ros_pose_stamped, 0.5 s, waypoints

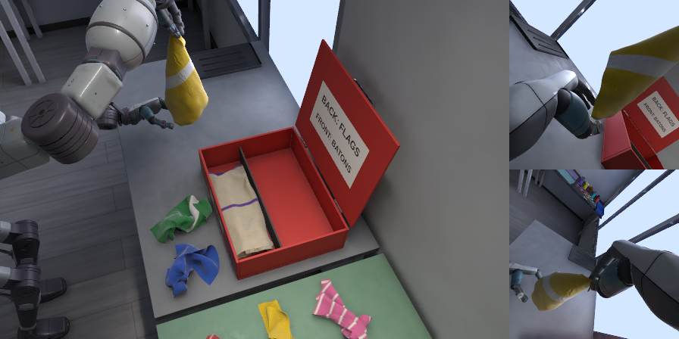R 836 135 462, 25 -7 -97, 24 97 -1, 0, tips 19 55 151, 28 67 155, 6 63 152. L 781 130 110, 65 -76 -10, -76 -65 1, 39, tips 21 -28 153, 30 -88 154, 6 -88 154. Base. Camera 691 -1050 1254, 20 59 -78, 95 -32 0
right_pose: {position: {x: 0.8362, y: 0.1346, z: 0.4619}, orientation: {x: 0.120, y: 0.984, z: -0.019, w: 0.129}}
right_gripper: {position: 0.0000}
right_thumb: {thumb_x: 0.0189, thumb_y: 0.0547, thumb_z: 0.1509}
right_index: {index_x: 0.0283, index_y: 0.0675, index_z: 0.1546}
right_middle: {middle_x: 0.0064, middle_y: 0.0635, middle_z: 0.1522}
left_pose: {position: {x: 0.7807, y: 0.1303, z: 0.1105}, orientation: {x: 0.673, y: -0.308, z: 0.610, w: 0.284}}
left_gripper: {position: 0.0395}
left_thumb: {thumb_x: 0.0209, thumb_y: -0.0282, thumb_z: 0.1530}
left_index: {index_x: 0.0295, index_y: -0.0878, index_z: 0.1541}
left_middle: {middle_x: 0.0059, middle_y: -0.0884, middle_z: 0.1540}
base: {forward: 0.0000, left: 0.0000, turn_left: 0.000}

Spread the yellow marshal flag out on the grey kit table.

right_pose: {position: {x: 0.8364, y: 0.1348, z: 0.4616}, orientation: {x: 0.121, y: 0.984, z: -0.019, w: 0.129}}
right_thumb: {thumb_x: 0.0247, thumb_y: 0.0768, thumb_z: 0.1408}
right_index: {index_x: 0.0287, index_y: 0.0473, index_z: 0.1455}
right_middle: {middle_x: 0.0068, middle_y: 0.0582, middle_z: 0.1496}
left_pose: {position: {x: 0.7898, y: 0.1210, z: 0.1109}, orientation: {x: 0.673, y: -0.308, z: 0.609, w: 0.284}}
left_gripper: {position: 0.0386}
left_thumb: {thumb_x: 0.0210, thumb_y: -0.0296, thumb_z: 0.1530}
left_index: {index_x: 0.0295, index_y: -0.0869, index_z: 0.1541}
left_middle: {middle_x: 0.0059, middle_y: -0.0875, middle_z: 0.1539}
base: {forward: 0.0001, left: -0.0001, turn_left: 0.000}
